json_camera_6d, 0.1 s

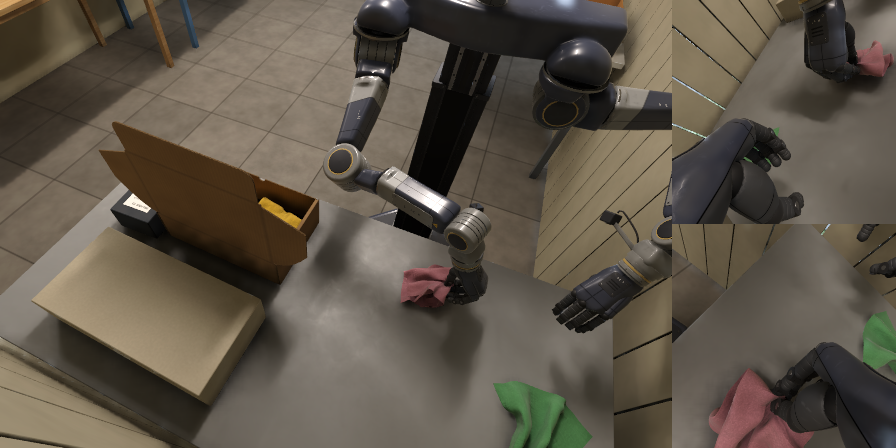R 281 149 903, -35 42 83, 84 53 9, 0, tips 16 40 124, 22 51 126, 8 50 126, -13 47 122, -28 49 110. L 502 180 799, -3 59 81, 88 -37 31, 40, tips 15 -19 124, 21 -74 125, 4 -74 125, -12 -75 122, -28 -77 110. Base. Camera 1642, 4 -59 -81
{"right": {"position": [0.281, 0.149, 0.903], "rotation": [0.402, -0.737, 0.544, 0.844, 0.528, 0.091], "gripper": 0.000, "thumb": [0.016, 0.040, 0.124], "index": [0.022, 0.051, 0.126], "middle": [0.008, 0.050, 0.126], "ring": [-0.013, 0.047, 0.122], "little": [-0.028, 0.049, 0.110]}, "left": {"position": [0.502, 0.180, 0.799], "rotation": [-0.481, -0.718, 0.503, 0.876, -0.372, 0.306], "gripper": 0.040, "thumb": [0.015, -0.019, 0.124], "index": [0.021, -0.074, 0.125], "middle": [0.004, -0.074, 0.125], "ring": [-0.012, -0.075, 0.122], "little": [-0.028, -0.077, 0.110]}, "base": [0.000, 0.000, 0.000]}

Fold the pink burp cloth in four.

{"right": {"position": [0.294, 0.160, 0.907], "rotation": [0.402, -0.734, 0.547, 0.832, 0.543, 0.117], "gripper": 0.000, "thumb": [0.020, 0.075, 0.105], "index": [0.018, 0.028, 0.115], "middle": [0.005, 0.038, 0.120], "ring": [-0.013, 0.047, 0.122], "little": [-0.028, 0.049, 0.110]}, "left": {"position": [0.506, 0.182, 0.798], "rotation": [-0.442, -0.734, 0.515, 0.896, -0.341, 0.284], "gripper": 0.040, "thumb": [0.015, -0.019, 0.124], "index": [0.021, -0.074, 0.125], "middle": [0.004, -0.074, 0.125], "ring": [-0.012, -0.075, 0.122], "little": [-0.028, -0.077, 0.110]}, "base": [0.000, 0.000, 0.000]}
